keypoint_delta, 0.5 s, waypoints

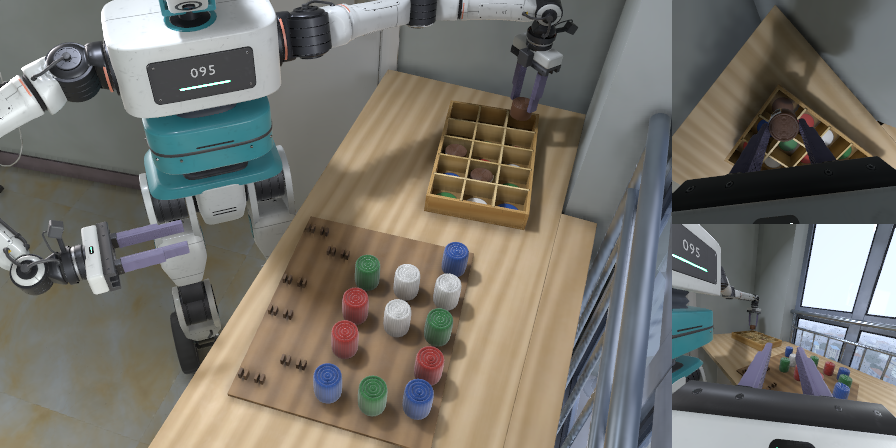R -291 894 801, 94 0 34, 34 0 -94, 44. L 490 1026 1397, -1 100 -1, 50 0 -87, 55. Base. Camera 1935, 0 73 68, 100 0 0

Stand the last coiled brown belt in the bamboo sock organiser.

R500500500501500499500500499 L504510506501500506506500498 B500500500
